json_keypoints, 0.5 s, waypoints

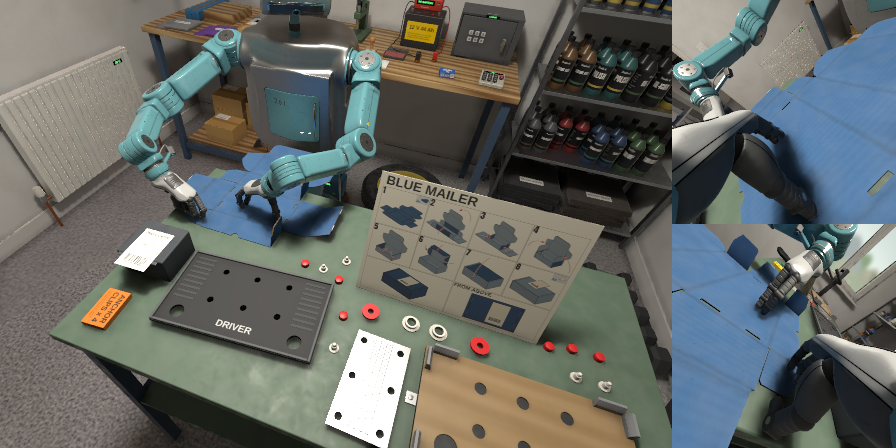R 648 -127 819, 3 8 -100, 27 96 9, 29, tips 16 16 107, 16 78 107, 6 43 74. L 581 55 836, -6 -3 -100, 19 98 -4, 96, tips 15 10 123, 21 -103 125, 4 -104 126. Base. Camera 1263 419 1540, -70 -14 -70, -26 96 6
{"right": {"points": [644.4, -137.1, 938.0, 641.4, -150.9, 816.4, 654.7, -103.7, 820.6], "thumb": [15.6, 16.4, 106.8], "index": [16.0, 77.9, 107.5], "middle": [6.2, 43.5, 74.0]}, "left": {"points": [587.8, 59.1, 955.7, 592.0, 112.3, 833.5, 570.3, -1.6, 838.3], "thumb": [14.5, 10.3, 123.5], "index": [20.6, -102.6, 125.3], "middle": [4.0, -103.7, 125.9]}, "base": [0.0, 0.0, 0.000]}

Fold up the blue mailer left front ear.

{"right": {"points": [643.8, -138.3, 932.7, 644.5, -138.0, 810.2, 657.6, -91.8, 820.2], "thumb": [15.8, 16.2, 107.0], "index": [16.0, 78.1, 107.4], "middle": [6.2, 43.5, 74.1]}, "left": {"points": [590.2, 53.7, 935.9, 591.9, 112.9, 816.6, 571.0, -1.2, 816.0], "thumb": [14.2, 8.1, 123.3], "index": [20.6, -104.0, 125.1], "middle": [-0.1, -108.7, 125.9]}}
